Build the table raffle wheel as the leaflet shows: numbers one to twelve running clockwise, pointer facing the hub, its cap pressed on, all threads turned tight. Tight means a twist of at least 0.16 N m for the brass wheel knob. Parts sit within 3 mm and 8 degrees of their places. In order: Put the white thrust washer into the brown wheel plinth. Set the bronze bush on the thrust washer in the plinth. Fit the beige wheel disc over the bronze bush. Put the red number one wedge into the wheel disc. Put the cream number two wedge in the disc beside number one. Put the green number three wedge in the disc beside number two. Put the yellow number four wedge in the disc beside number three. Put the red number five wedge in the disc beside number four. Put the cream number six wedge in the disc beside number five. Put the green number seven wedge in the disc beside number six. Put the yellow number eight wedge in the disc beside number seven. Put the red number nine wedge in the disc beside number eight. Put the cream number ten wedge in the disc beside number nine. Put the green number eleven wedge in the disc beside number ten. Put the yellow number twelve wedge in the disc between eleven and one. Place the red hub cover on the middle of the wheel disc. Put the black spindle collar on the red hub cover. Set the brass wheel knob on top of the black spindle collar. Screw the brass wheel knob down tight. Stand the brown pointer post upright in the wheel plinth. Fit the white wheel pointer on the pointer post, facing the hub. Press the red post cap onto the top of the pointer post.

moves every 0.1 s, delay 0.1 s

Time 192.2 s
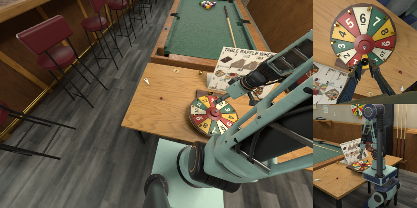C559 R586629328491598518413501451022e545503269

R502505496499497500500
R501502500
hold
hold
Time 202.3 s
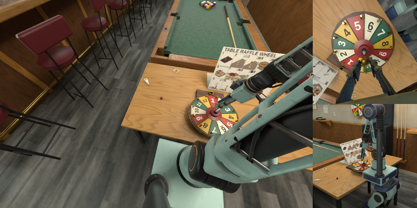C559 R585628324486598514432500427030e546503269

R506503491
R504503493
R502504496
R501506498
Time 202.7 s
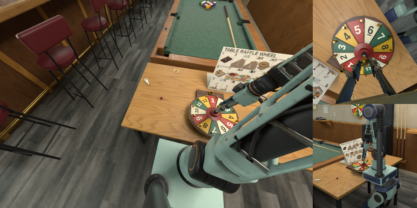C559 R587629320485598514432500427030e547503269

R501506500
R500506500
R500505500
R499504499
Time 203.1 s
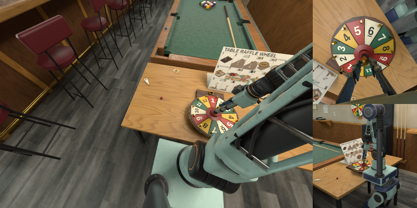C559 R588632320486598514432500427030e548503271

R499503499
hold
hold
R499503499500499500515
hold
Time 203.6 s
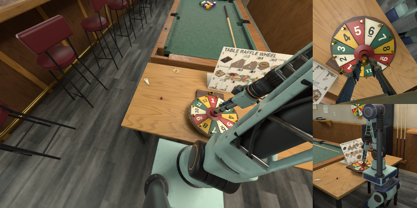C559 R588632320486598514432500427030e548503272

R499502500500500500500
hold
R500500501499500498500
R500500501496500495500
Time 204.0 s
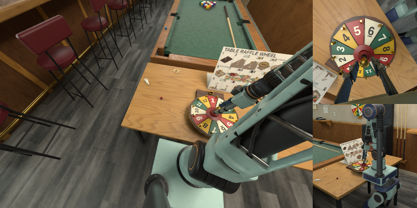C559 R588633320485598514432500426046e548504272

R499499501493500493500
R499499501492500492500
R499499501494500493500
R499499501496500494500
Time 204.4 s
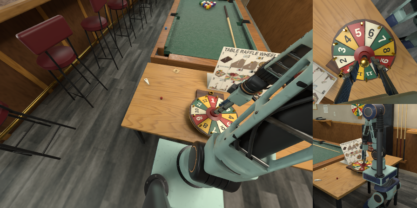C559 R588633320495600505432500426046e545503273

R500500501497500497500
hold
R500500500500500500500
hold
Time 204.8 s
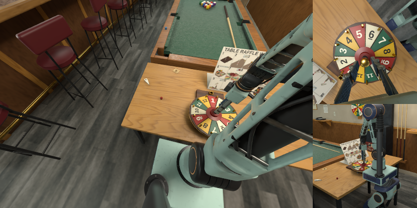C559 R587633321500600500432500426046e544503273

hold
R500501500500492500500
R500501500500483500500
R500500499499480500500
